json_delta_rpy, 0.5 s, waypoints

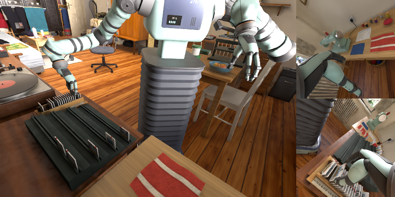R 121 -523 838, -9 -10 -99, 73 67 -13, 31, tips 13 9 105, 13 68 105, 5 38 52. L 389 113 1060, 0 0 -100, -100 0 0, 81, tips 13 10 103, 18 -89 104, 3 -90 105. Base. Camera 807 -256 1217, -84 15 -52, 13 99 7

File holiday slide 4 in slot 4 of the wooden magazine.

{"right": {"position": {"x": -5.5, "y": -4.7, "z": -15.8}, "rotation": {"roll": 4.4, "pitch": -4.8, "yaw": -0.1}, "grip": 0.19, "thumb": {"thumb_x": -0.1, "thumb_y": 9.1, "thumb_z": -1.3}, "index": {"index_x": 0.5, "index_y": -8.1, "index_z": -0.7}, "middle": {"middle_x": 0.0, "middle_y": 0.0, "middle_z": -0.1}}, "left": {"position": {"x": -0.4, "y": 0.0, "z": 0.1}, "rotation": {"roll": -0.1, "pitch": 0.0, "yaw": 0.0}}, "base": {"forward": 0.0, "left": -0.1, "turn_left": 0.0}}
